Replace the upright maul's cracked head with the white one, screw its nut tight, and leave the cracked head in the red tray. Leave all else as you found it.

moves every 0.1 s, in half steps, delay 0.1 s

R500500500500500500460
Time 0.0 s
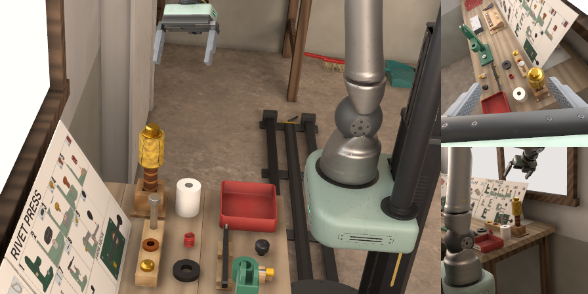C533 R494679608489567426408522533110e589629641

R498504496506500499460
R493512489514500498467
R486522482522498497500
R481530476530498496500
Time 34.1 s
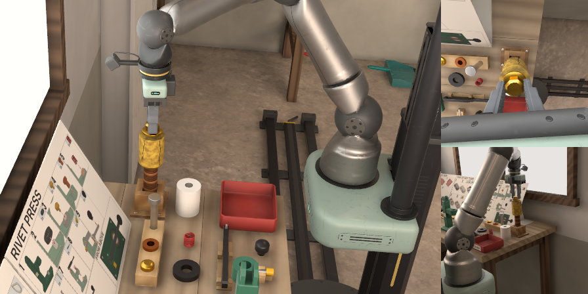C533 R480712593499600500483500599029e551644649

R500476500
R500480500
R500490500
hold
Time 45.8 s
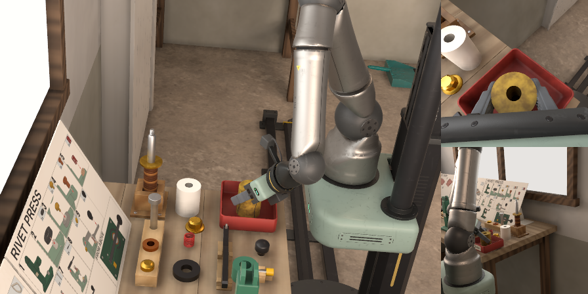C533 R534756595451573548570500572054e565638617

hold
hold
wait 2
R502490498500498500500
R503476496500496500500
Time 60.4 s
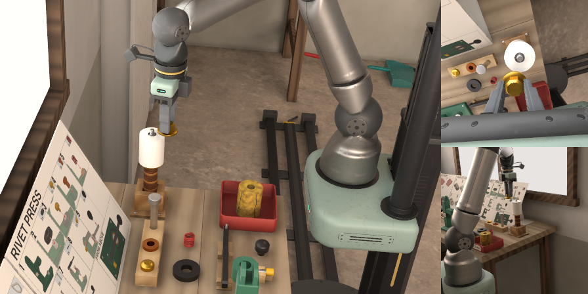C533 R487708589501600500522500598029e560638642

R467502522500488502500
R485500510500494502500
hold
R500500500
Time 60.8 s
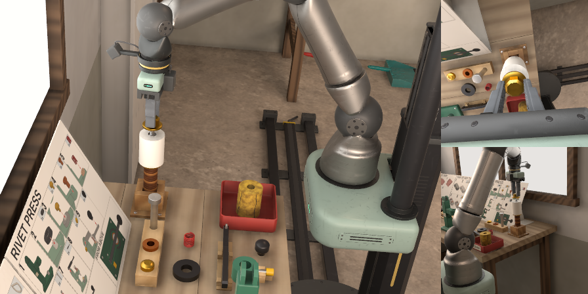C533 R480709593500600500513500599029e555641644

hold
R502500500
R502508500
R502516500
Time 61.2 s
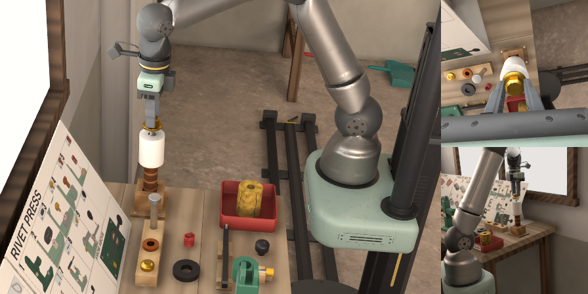C533 R480709593500600500513500599029e555641644

R502518500
R500516500500506500500
R500510500500532500500
R500504500500562500500
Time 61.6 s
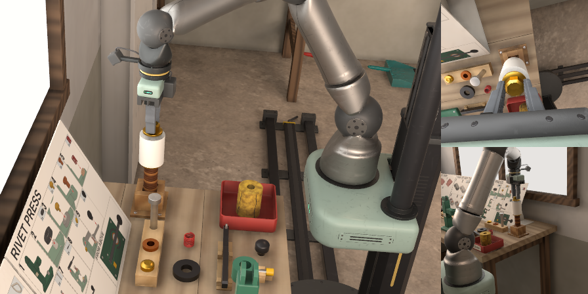C533 R480712593500600500515500599029e554642644

R502504500500584500500
R502504500500598500500
R500504500500602500500
R500504500500604500500
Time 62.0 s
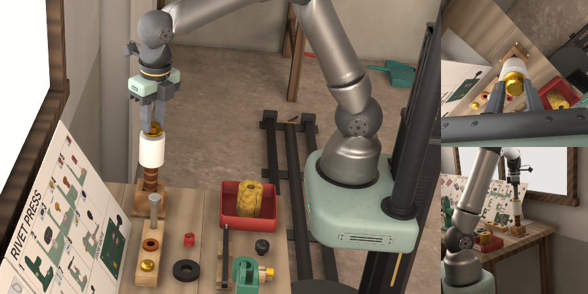C533 R481712593500600500574500567029e556640641

R500504500500602500500
R502504500500602500500
R500504500500604500500
R500504500500604498500
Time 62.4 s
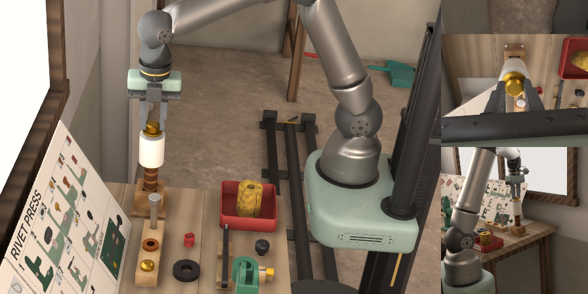C533 R481712593500600500600500496029e559639637

R500504500500604498500
R502504500500602500500
R502504500500602500500
R500504500500604498500
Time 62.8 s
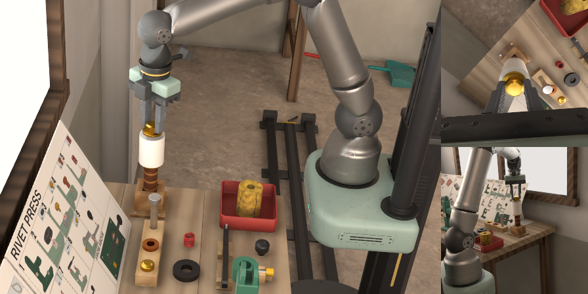C533 R481712593499600500569500427029e560638633

R500504498500604498500
R502504500500602500500
R502504500500602500500
R500504500500604498500
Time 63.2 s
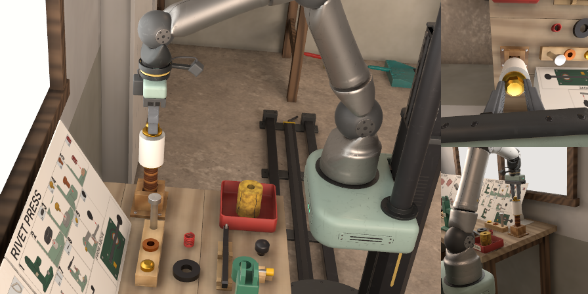C533 R481712593499600500498500400029e562638630

R500504500500604498500
R500504500500602500500
R502504500500602500500
R500504500500604498500
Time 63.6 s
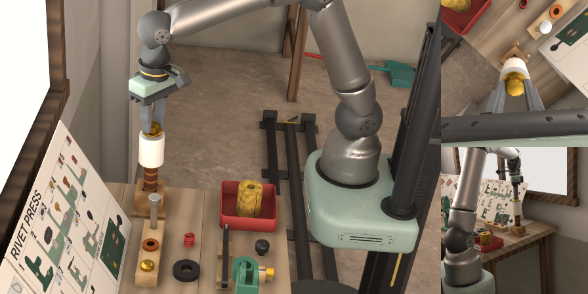C533 R481713593500600500429500430029e563638627

R500504500500604498500e499502494
R500504500500604500500
R502504500500602500500
R502504500500600500500
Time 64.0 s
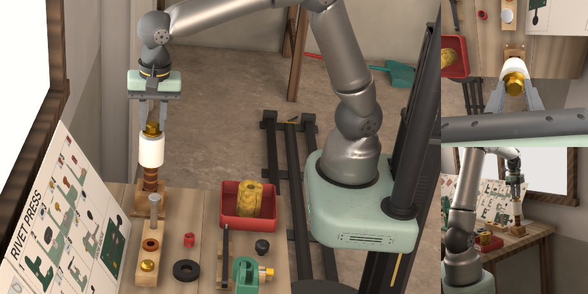C533 R480713593499600500400499500029e564638625

R500504500500592498500
R500504500500578498500
R500504500500546498500
R502504500500516500500
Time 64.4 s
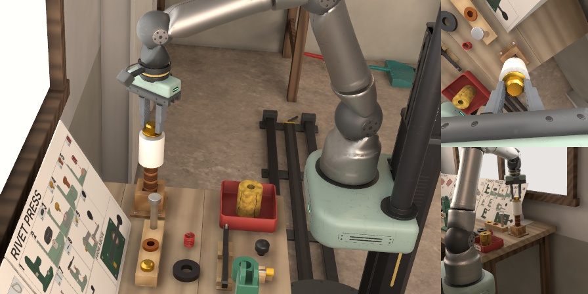C533 R480713593500600500419500558029e564638623

hold
hold
R500506500500502498513
hold
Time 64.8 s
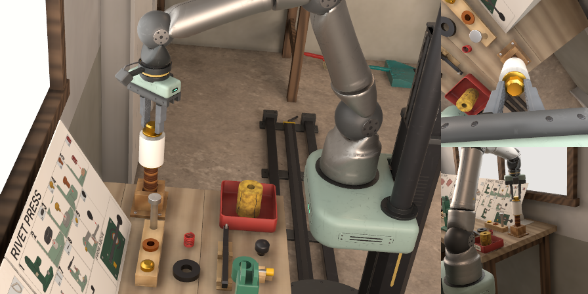C533 R480713593499600500421500561029e565638623

R500504500500500500500
R502498500
R502498500500494500500
R500500500500466500500
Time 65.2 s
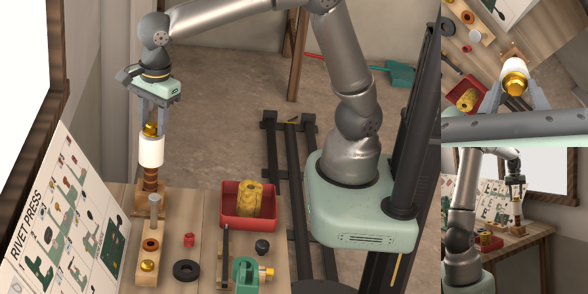C533 R481713593500600500421500561042e565638622

R500500500500434500500
R500500500500412500500
R498500500500400500500
R500498500500394500500
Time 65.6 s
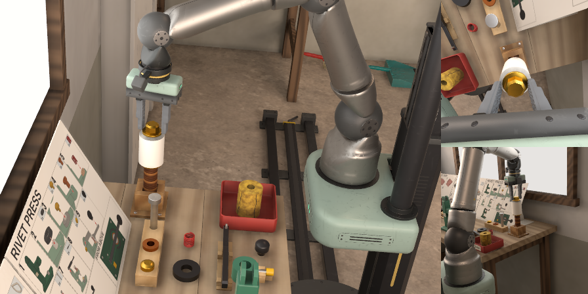C533 R481713593500600500401500512042e564638624

R500498500500392500500
R500500500500394500500
R500502500500394500500
R500500500500394500500
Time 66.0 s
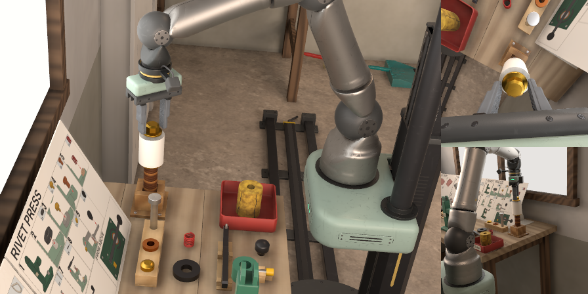C533 R481713593500600500423500436042e563638627

R500498500500394500500
R500500500500394500500
R500500500500394500500
R500500500500394500500
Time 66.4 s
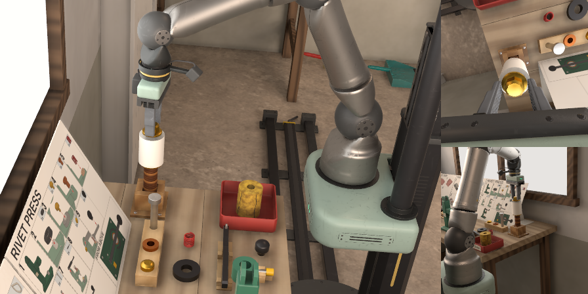C533 R481713593500600500493500400042e562638629

R500500500502392500500
R500500500502392500500
R500500500500394500500
R500500500500394500500e489504522
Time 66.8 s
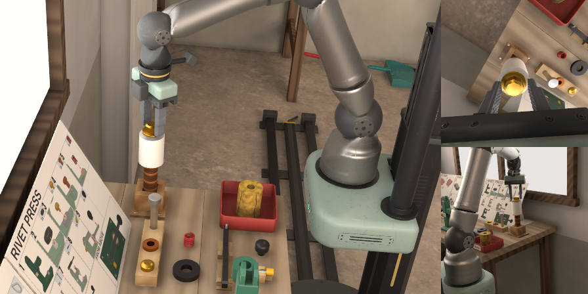C533 R480713593500600500568500426042e561638632

R500500500500394500500
R498500500500394500500
R500498500500394500500
R500498500500394500500
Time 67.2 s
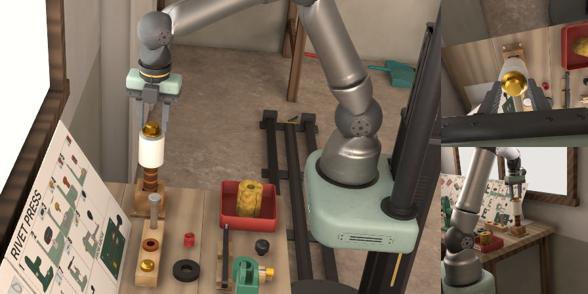C533 R480713593500600500600500498042e559639637

R500500500500396500500
R502500500500404500500
R500500500500420500460
R500500500500448500460
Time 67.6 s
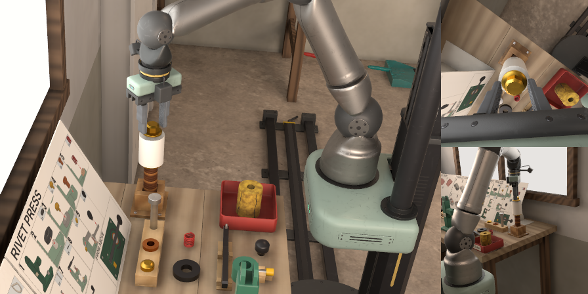C533 R481713593500600500575500567041e557640640

R500500500500474500470
hold
R500500500500502500500
R500500500500510500500
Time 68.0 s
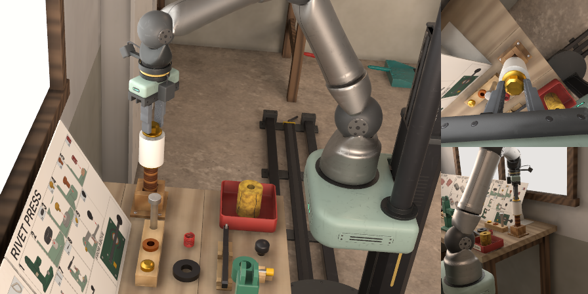C533 R481713593500600500562500579029e556640641

R500500500500520500500
R500500500500546500500
R500500500500570500500
R500500500500588500500
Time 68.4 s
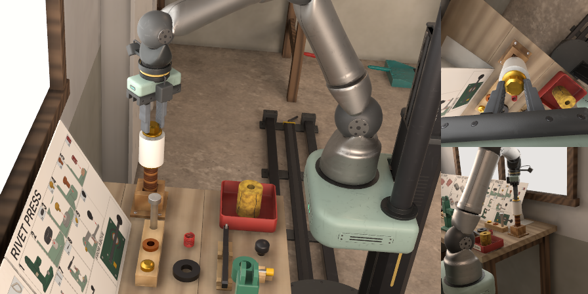C533 R480713593500600500580500560029e557640640

R500500500500600500500
R500502500500604498500
R500502500500606498500
R502502500500606498500
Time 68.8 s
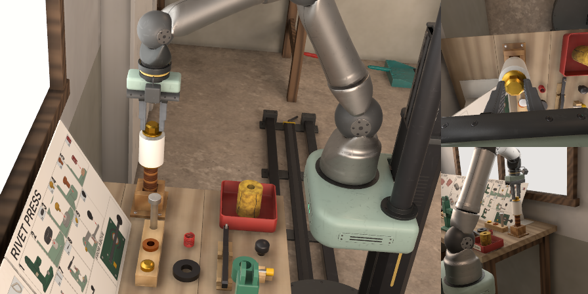C533 R480713593500600500599500490029e559639637

R502502500500606500500
R502502500500606498500
R500502500500606498500
R500502500500606498500
